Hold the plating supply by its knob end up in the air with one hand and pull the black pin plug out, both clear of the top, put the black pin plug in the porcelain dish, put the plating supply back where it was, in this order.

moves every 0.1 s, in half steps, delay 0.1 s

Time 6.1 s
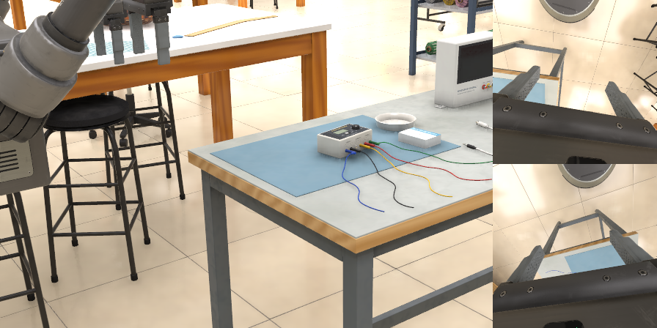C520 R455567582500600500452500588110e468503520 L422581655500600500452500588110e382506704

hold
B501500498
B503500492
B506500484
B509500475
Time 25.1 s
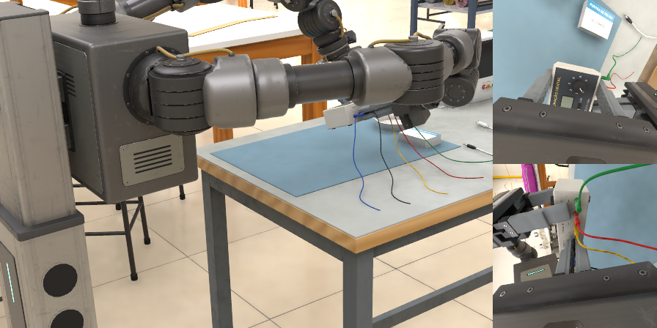C520 R558612632422539549542591493005e566570550 L561614649542591492562466430070e478541684

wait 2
R503496495
R509494489
R522488476
R532482463
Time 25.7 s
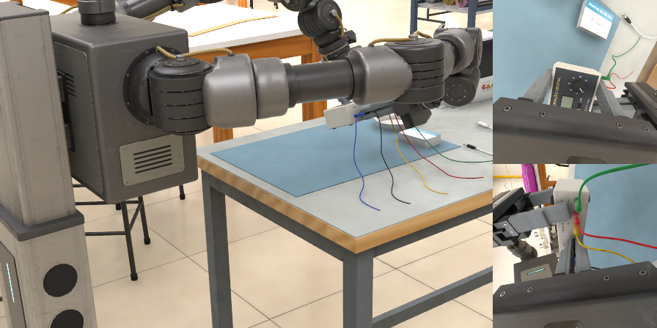C520 R559611630422539549542591493005e566569549 L561614649542590492563465430070e478542684

R538478458
R529482464
R518488478
R505496492
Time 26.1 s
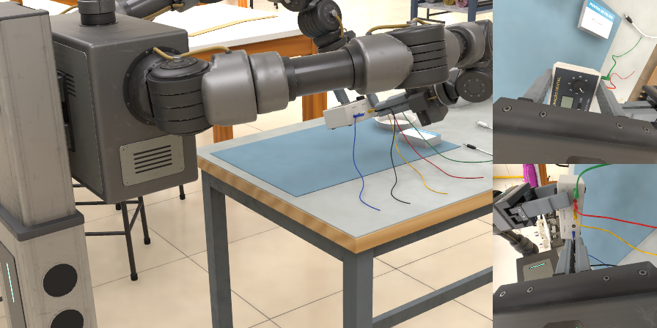C520 R566608623422539549542591493005e566563547 L560614649541591493562466430070e478541684

hold
hold
hold
R507492511503502492500
R515484526508504484500
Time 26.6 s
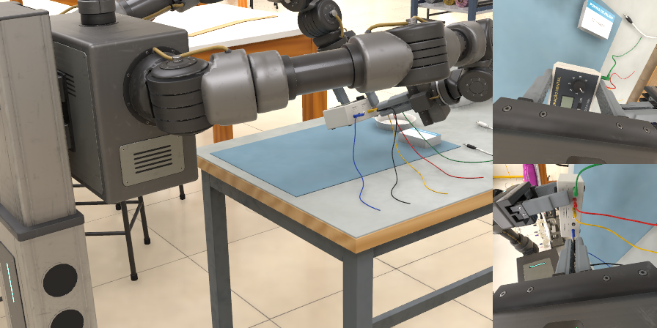C520 R566608623423540549542591493005e566562547 L561614649541591493562466430070e478541684

R524474541511508474500
R529470549515510469500
R534466552516510467500
R534466552517508466500
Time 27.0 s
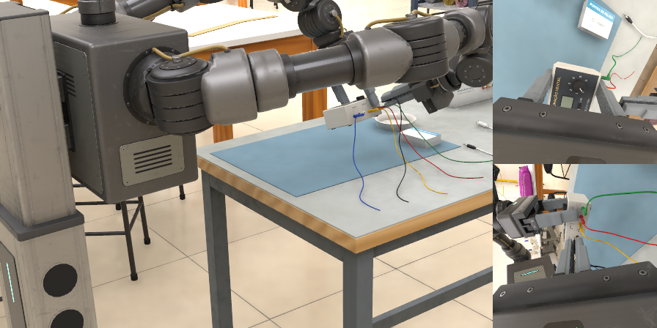C520 R571603631433548556557582498005e566560548 L560614649541591493562466430070e478541684

R534468554515510465500
R533472556515510465500
R531482560515508465500
R529492563515508465500
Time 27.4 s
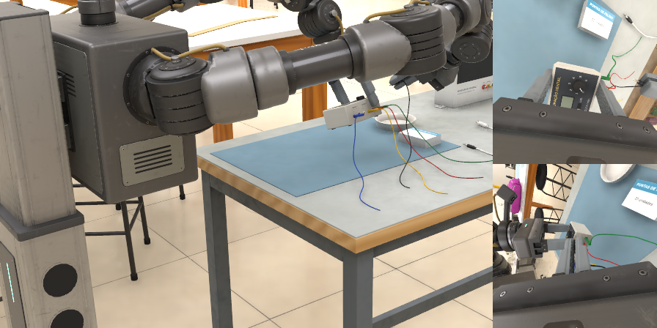C520 R577597642449556565575566502005e565556550 L560614649541591493562466430070e478541684

R525506570512508465500
R522520578511508464500
R518540584507506462500
R515554589505506461500
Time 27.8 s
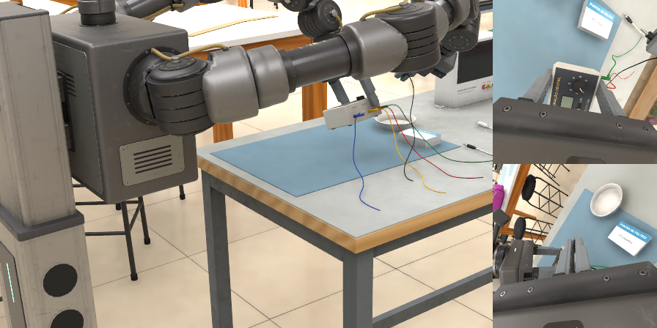C520 R582599656466561572589546503005e563558558 L561614649541591493562466430070e478541684

R513562593505506461500
R513564593507506462500
R513564593507506462500
R514562591505506461500
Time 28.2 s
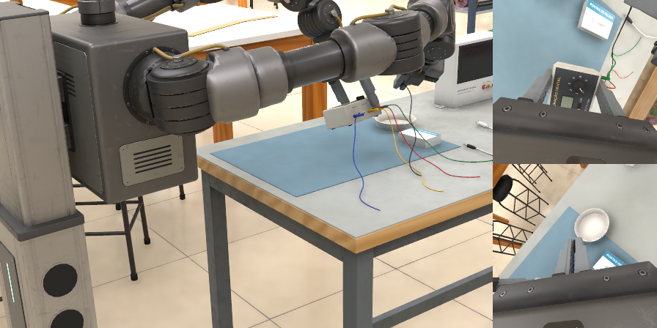C520 R585611675484564575597522501005e558564571 L561614649541591493562466430070e478541684

R511554580505506465500
R509542562504506474500
R504526535502504485500
hold
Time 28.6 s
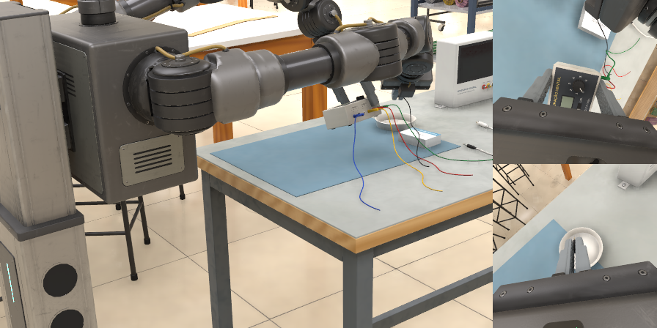C520 R587620689500564577600502498005e552569582 L560614649541591492562466430070e478541684

hold
hold
hold
hold
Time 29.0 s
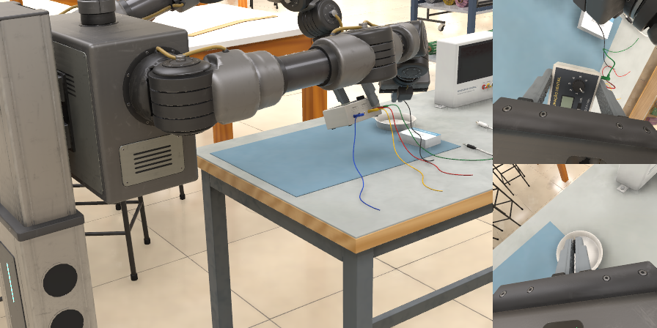C520 R588621690501564577600500498005e552570582 L561614649541591492562466430070e478541684

R498538503
R497572508
R497582508
R500560504
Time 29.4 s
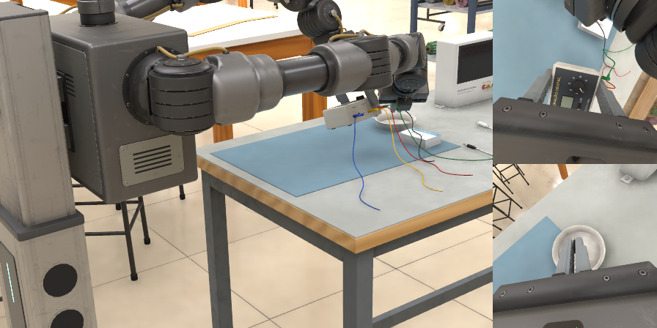C520 R587632691501564577600501498005e550576585 L561614649541591493562466430070e478541684

R498532499
hold
hold
R500500500
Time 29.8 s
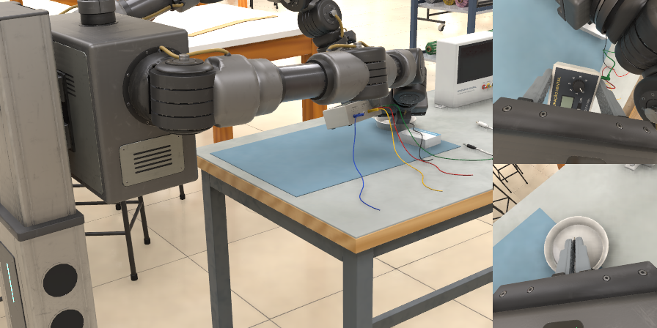C520 R587636691501563577600500498005e549579585 L560614649542591493562466430070e478541684

hold
hold
R500500500500500500519
hold
hold
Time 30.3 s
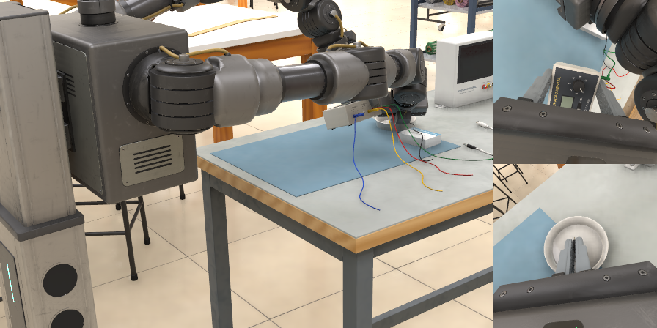C520 R587636691501564577600501498005e549579586 L560614649542591492562466430070e478541684

hold
hold
hold
R499488497
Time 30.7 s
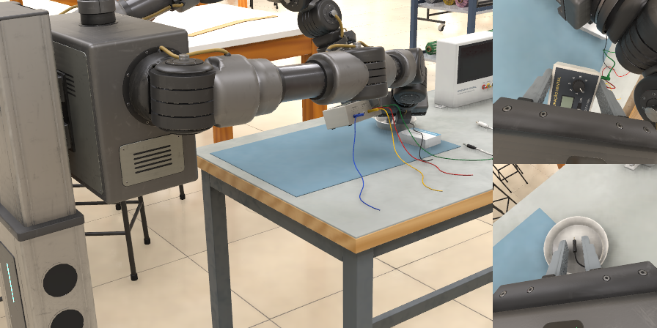C520 R587636691501563577600501498024e549579586 L560614649541591492562466430070e478541684

R499468494
R506448475501500498506
R518438448
R533432421500500500508
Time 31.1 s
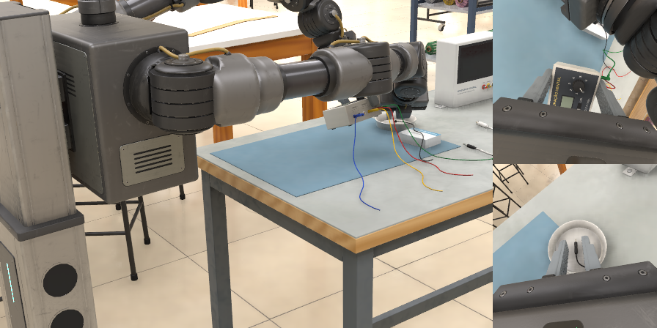C520 R588629688502563577600500498030e555573578 L560614649542591492562466430070e478541684

R540436409
R540444414499500502505
R532454426
R522470450500498500500
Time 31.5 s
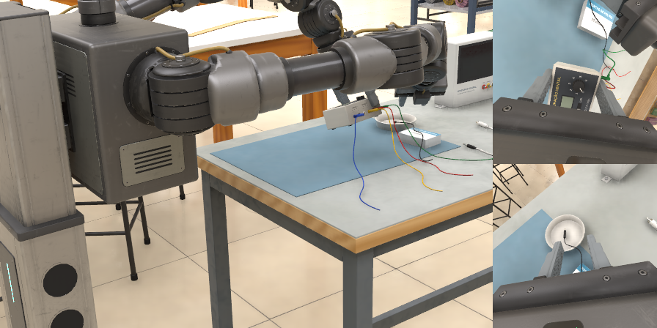C520 R596617671502563577600500497040e563566561 L561614649541591493562466430070e478541684

R510486473
hold
hold
R499498502
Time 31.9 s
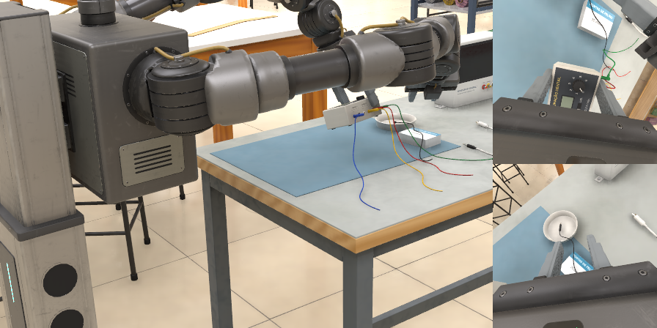C520 R598615666501563577600500498040e564565558 L561614649541591493562466430070e478541684

hold
R500498500
hold
hold
